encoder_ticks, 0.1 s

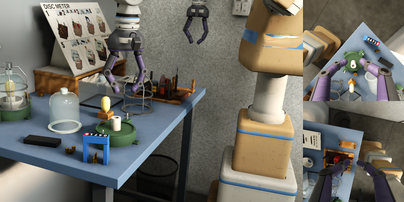R joints 128 38 -114 128 -72 23 -4, 313 -255 231, 0 0 -100, -100 -3 0, 15, tips 0 -16 146, 0 15 147. L joints 120 51 -125 99 -76 16 -8, 389 405 181, 0 0 -100, 78 63 0, 30, tips 0 24 146, 0 -23 146. Torso joints 563. Base. Camera 115 1171 413, 24 -92 -31, -96 -27 5
3505,2485,751,3507,1224,2307,1997,15,0,-16,146,0,15,147,3419,2633,626,3169,1178,2234,1959,30,0,24,146,0,-23,146,563,0,0,2048

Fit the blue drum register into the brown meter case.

3506,2487,751,3507,1224,2307,1990,15,0,-17,146,0,15,147,3392,2629,620,3080,1177,2237,2106,30,0,23,146,0,-23,146,563,0,0,2048
